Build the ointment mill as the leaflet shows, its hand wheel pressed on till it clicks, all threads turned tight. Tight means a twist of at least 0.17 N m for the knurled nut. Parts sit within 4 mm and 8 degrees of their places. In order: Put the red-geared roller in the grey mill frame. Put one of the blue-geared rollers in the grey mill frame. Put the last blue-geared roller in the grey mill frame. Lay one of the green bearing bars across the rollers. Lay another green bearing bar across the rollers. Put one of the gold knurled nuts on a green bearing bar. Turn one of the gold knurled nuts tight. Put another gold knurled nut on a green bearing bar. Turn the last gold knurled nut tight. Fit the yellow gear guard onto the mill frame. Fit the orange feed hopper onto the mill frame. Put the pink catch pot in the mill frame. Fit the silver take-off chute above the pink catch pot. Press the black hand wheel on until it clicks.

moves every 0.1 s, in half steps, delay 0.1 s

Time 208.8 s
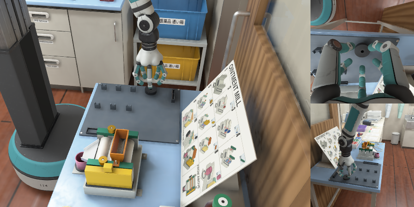C541 R501678490506599492558490419061t500458646i535489646m522530646r478530646l465489646e446531520

Rt500503500
Ri501500500r500501500l499500500
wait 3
R499498498
hold
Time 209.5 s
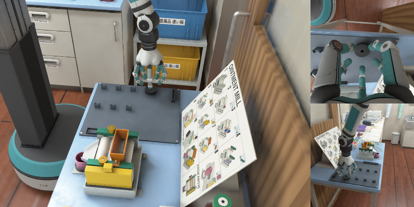C541 R501678490506599492558490419062t500461647i537488647m523531647r477532647l463488647e446531520

hold
hold
R497520500
R499540498
R500548497
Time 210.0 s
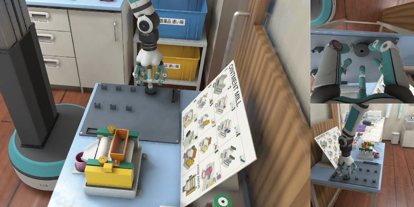C541 R501680489506599492558490419062t500461647i537488647m523531647r477532647l463488647e446532520

R502540496
R499524498
hold
hold
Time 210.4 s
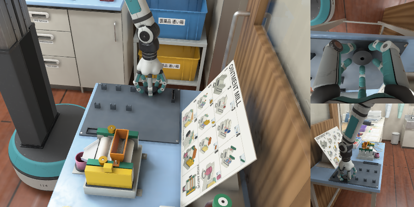C541 R501689489506599492558490419062t500461647i537488647m523531647r477532647l463488647e447541519

hold
Rt500502500i497501500m498498500r501498500l502501500
Rt500505500i494502500m496495500r503496500l505502500
Rt500505500
Rt500505500i494502500m496495500r503496500l505501500
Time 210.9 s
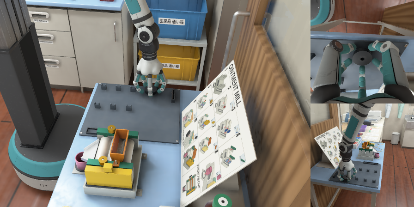C541 R501688489506599492558490419056t500464647i534489647m521528647r479530647l466489647e447541519

Rt500505500i494502500m496495500r503495500l505501500
Rt500505500i494502500m496495500r503495500l505501500
Rt500501500i499500500m499499500r502498500l501500500
R497496500500502500500t500513494i482506491m489484491r511485492l518506492
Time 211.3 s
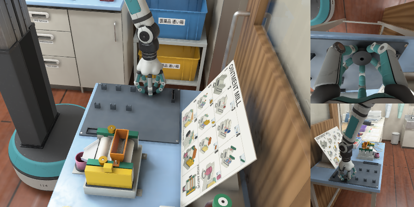C541 R501688489506599492558490419048t500468647i530490648m518525648r481526648l469490647e447540519

R498484497500508497500t500525487i467511479m480471479r521472480l533511480
R494468492500516493500t500533479i457514467m474463466r527464468l543514468
R489464483502532486500t500532480m474464467r526465469
R485470474503548480500i458512469m475464468r525465470l541514470
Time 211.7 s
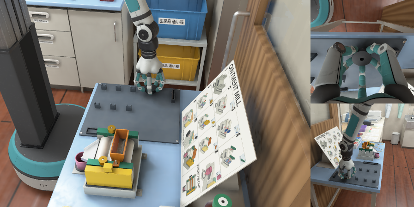C541 R501684488509599491551488415043t500470646i528492646m517524646r483525646l471490646e445535518

R483478468502558476500t500531481
R482480466501562474500l541515470
R481484469502562473500
R483484468504562472500
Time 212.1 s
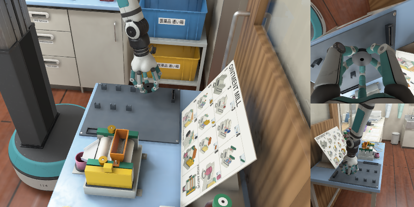C541 R498680480522597486508484402043t500470646i528492646m516524646r483525646l471490646e442529514

R482486466504562472500
R481486465505562471500
R481486465507560470500
R481488465507560467500
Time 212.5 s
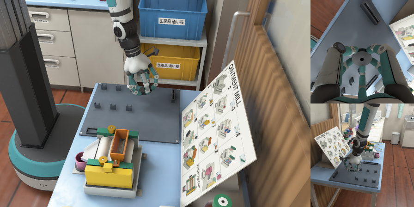C541 R495677473533591477460492409043t500470646i528492646m517524646r483525646l471490646e439526510

R481488465507560467500
R481490465506560465500i458510469r524465470
R481490462502560466500
R479492463497562467500
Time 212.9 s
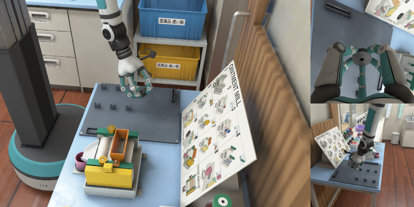C541 R491675464543583464425511435043t500470646i528492646m517524646r483525646l471490646e437527508

R481490462495562466500
R481490462492560466500
R481492459488558464500
R481494459485558464500
